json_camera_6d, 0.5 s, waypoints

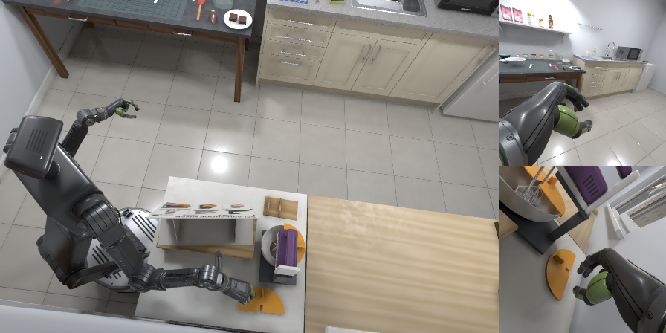R -28 521 1280, 8 70 71, 99 1 -12, 26, tips 15 26 124, 23 67 125, 6 67 125, -10 40 66, -22 39 60. L -568 -268 1566, 72 28 64, -21 96 -18, 26, tips 15 -26 124, 24 -67 125, 7 -67 126, -10 -40 66, -21 -39 60. Base. Camera 2295, 8 -45 -89
{"right": {"position": [-0.028, 0.521, 1.280], "rotation": [0.096, -0.717, 0.691, 0.992, 0.012, -0.124], "gripper": 0.026, "thumb": [0.015, 0.026, 0.124], "index": [0.023, 0.067, 0.125], "middle": [0.006, 0.067, 0.125], "ring": [-0.010, 0.040, 0.066], "little": [-0.022, 0.039, 0.060]}, "left": {"position": [-0.568, -0.268, 1.566], "rotation": [0.661, 0.004, -0.750, -0.209, 0.961, -0.180], "gripper": 0.026, "thumb": [0.015, -0.026, 0.124], "index": [0.024, -0.067, 0.125], "middle": [0.007, -0.067, 0.126], "ring": [-0.010, -0.040, 0.066], "little": [-0.021, -0.039, 0.060]}, "base": [0.000, 0.000, 0.000]}

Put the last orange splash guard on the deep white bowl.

{"right": {"position": [0.048, 0.534, 1.318], "rotation": [0.096, -0.636, 0.766, 0.994, 0.019, -0.109], "gripper": 0.026, "thumb": [0.015, 0.026, 0.124], "index": [0.023, 0.067, 0.125], "middle": [0.006, 0.067, 0.125], "ring": [-0.010, 0.040, 0.066], "little": [-0.021, 0.039, 0.060]}, "left": {"position": [-0.568, -0.268, 1.566], "rotation": [0.661, 0.003, -0.750, -0.209, 0.961, -0.180], "gripper": 0.027, "thumb": [0.015, -0.026, 0.124], "index": [0.023, -0.068, 0.126], "middle": [0.007, -0.067, 0.126], "ring": [-0.010, -0.040, 0.066], "little": [-0.021, -0.039, 0.059]}, "base": [0.000, 0.000, 0.000]}
